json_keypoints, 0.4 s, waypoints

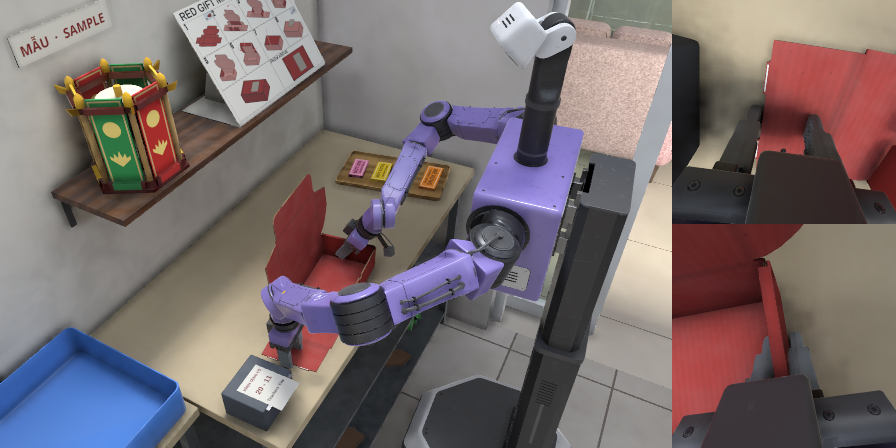R 503 -24 828, 57 1 -82, 4 -100 2, 14. L 471 348 814, 1 -6 -100, 4 -100 6, 46. Base. Camera -44 1104 1947, 35 -69 -63, -91 -42 -3
{"right": {"points": [435.0, -25.1, 926.8, 502.8, -7.2, 828.0, 504.0, -41.3, 828.5]}, "left": {"points": [469.9, 355.8, 933.8, 472.3, 315.3, 816.1, 469.3, 381.6, 812.0]}, "base": [0.0, 0.0, 0.000]}

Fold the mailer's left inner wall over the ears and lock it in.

{"right": {"points": [435.6, -24.4, 918.8, 505.4, -8.1, 821.2, 506.6, -40.4, 822.0]}, "left": {"points": [471.1, 350.5, 936.3, 473.3, 308.7, 819.2, 469.9, 373.6, 814.1]}}
